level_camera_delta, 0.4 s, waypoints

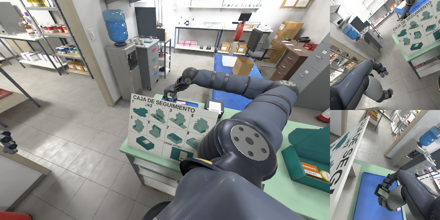R 32 437 515, 4 100 -2, -72 4 69, 29, tips 15 24 124, 24 68 125, 6 68 125, -10 43 56, -22 42 51. L -404 272 109, 0 100 0, -17 0 -99, 42, tips 15 -18 124, 24 -75 125, 7 -75 125, -10 -41 66, -21 -39 60. Base. Head -50 44. Camera 603, 0 70 72, 100 0 0

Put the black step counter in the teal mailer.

R503493480498477501485t502519495i499490497m499491497r500500500l500500500 L500500500500500500501t500500501i500500500m500500501l499500499 B500500500 E500500
